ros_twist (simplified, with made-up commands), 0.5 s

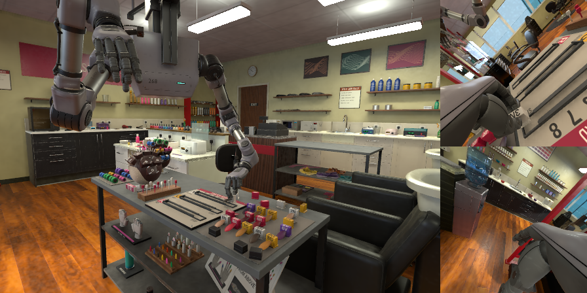R 541 -209 504, 6 12 -99, 100 3 7, 96, tips 15 -12 123, 26 105 124, 5 106 125, -16 106 122, -40 102 103. L 184 269 66, 22 -19 -96, -29 92 -25, 11, tips 15 -33 124, 22 -59 126, 5 -60 125, -12 -42 56, -28 -39 51. Base. Camera 1115 -271 431, -88 45 -13, 45 89 1

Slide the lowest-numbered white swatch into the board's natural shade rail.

right_twist: {linear: {x: 0.000, y: 0.000, z: 0.000}, angular: {x: 0.00, y: 0.00, z: 0.00}}
right_gripper: {position: 0.096}
right_thumb: {thumb_x: 0.000, thumb_y: 0.000, thumb_z: 0.000}
right_index: {index_x: 0.000, index_y: 0.000, index_z: 0.000}
right_middle: {middle_x: 0.000, middle_y: 0.000, middle_z: 0.000}
right_ring: {ring_x: 0.000, ring_y: 0.000, ring_z: 0.000}
right_little: {little_x: 0.000, little_y: 0.000, little_z: 0.000}
left_twist: {linear: {x: -0.001, y: 0.001, z: -0.010}, angular: {x: -0.01, y: 0.03, z: -0.01}}
left_gripper: {position: 0.000}
left_thumb: {thumb_x: 0.000, thumb_y: 0.000, thumb_z: 0.000}
left_index: {index_x: 0.000, index_y: 0.000, index_z: 0.000}
left_middle: {middle_x: 0.000, middle_y: 0.000, middle_z: 0.000}
left_ring: {ring_x: 0.000, ring_y: 0.000, ring_z: 0.000}
left_little: {little_x: 0.000, little_y: 0.000, little_z: 0.000}
cmd_vel: {linear: {x: 0.000, y: 0.000}, angular: {z: 0.000}}
